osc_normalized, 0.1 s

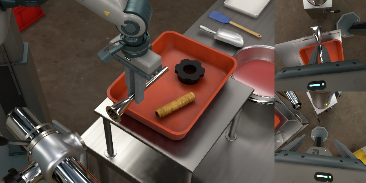R 362 28 367, 0 0 -100, 0 -100 0, 128. L 468 520 137, 2 -1 -100, -75 -67 -1, 15. Camera 1138 465 944, -65 6 -76, 11 99 -2

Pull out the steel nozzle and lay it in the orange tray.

[0.000, 0.000, 0.000, 0.000, 0.000, 0.000, -1.00, -0.133, 0.065, -0.037, -0.019, -0.021, 0.079, 0.99]
